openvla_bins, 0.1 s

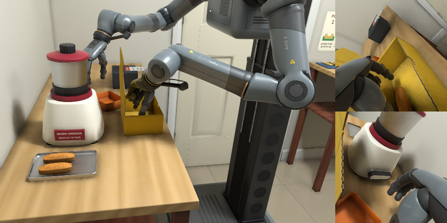R -269 -125 1082, -5 91 42, -56 32 -76, 60, tips 17 9 124, 27 85 125, 6 85 125, -16 85 121. L -104 -3 973, -38 87 32, 32 45 -83, 56, tips 17 3 124, 28 -96 125, 6 -44 75, -13 -40 67. Base. Camera 462, 5 -91 -42

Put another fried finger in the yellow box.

128 128 128 128 128 128 159 128 128 128 128 128 128 128 128 128 128 128 128 132 121 121 130 128 128 151 128 128 128 128 128 128 128 128 128 128 128 128 128 128 128
